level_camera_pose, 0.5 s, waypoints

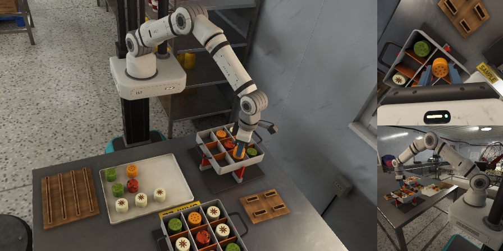R 260 778 752, 0 100 0, -34 0 -94, 39. Base. Camera 933, 5 67 74, 100 -8 0
R565695438500600500466500406039 B500500500

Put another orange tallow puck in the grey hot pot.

R565704438500600500466500406030
